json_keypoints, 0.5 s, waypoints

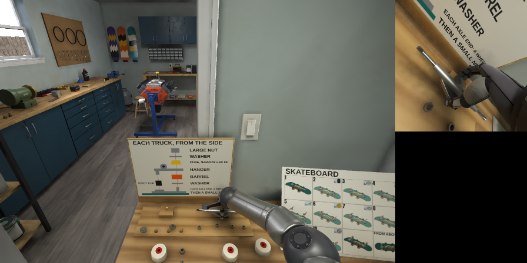R 696 -105 34, 0 0 -100, 100 -5 0, 59, tips 13 4 105, 20 75 105, 5 76 105, -8 34 53. Base. Head 0 25. Camera 143 -1 674, 90 0 -43, 0 -100 0
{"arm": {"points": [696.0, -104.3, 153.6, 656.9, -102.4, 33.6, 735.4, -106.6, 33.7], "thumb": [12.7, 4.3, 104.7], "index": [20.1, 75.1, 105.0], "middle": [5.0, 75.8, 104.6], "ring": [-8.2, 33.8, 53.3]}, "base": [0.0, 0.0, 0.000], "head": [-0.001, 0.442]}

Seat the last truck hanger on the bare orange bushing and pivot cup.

{"arm": {"points": [695.5, -104.2, 187.7, 664.3, -102.8, 67.8, 726.3, -106.1, 67.7], "thumb": [13.6, 19.3, 103.7], "index": [19.3, 65.6, 105.0], "middle": [4.9, 68.8, 104.7], "ring": [-8.2, 34.3, 50.4]}, "base": [0.0, 0.2, 0.000]}
